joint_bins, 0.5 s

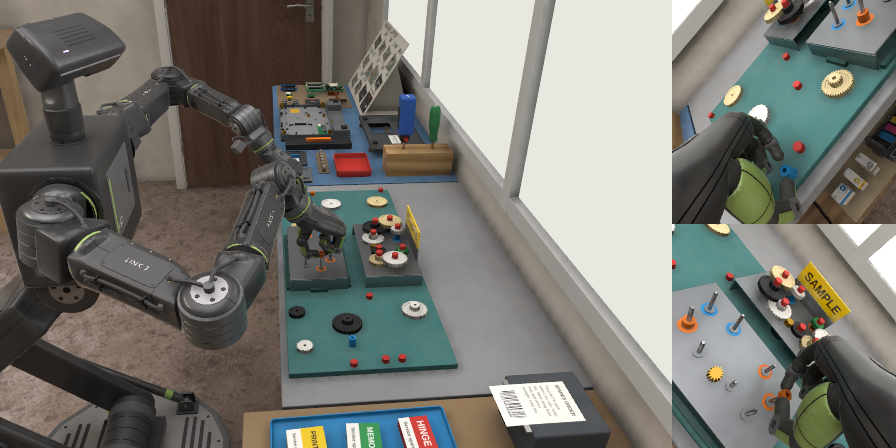R joints 81 36 -72 113 58 -83 54, 489 -72 65, 0 -1 -100, 94 34 -1, 2, tips 17 34 106, 19 57 108, 6 45 64, -10 43 57, -22 41 52. L joints 109 77 -112 127 69 -53 37, 425 269 23, -1 0 -100, -94 34 0, 11, tips 17 -28 106, 17 -66 108, 6 -43 74, -10 -40 66, -21 -39 60. Torso joints 291. Base. Camera 401 -1081 715, 10 87 -49, 99 -10 2

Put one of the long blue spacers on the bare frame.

125 129 127 128 125 130 128 0 128 128 128 128 128 128 128 128 128 128 128 128 128 128 128 124 128 126 127 123 132 130 29 128 128 128 128 128 128 128 128 128 128 128 128 128 128 128 128 128 128 128
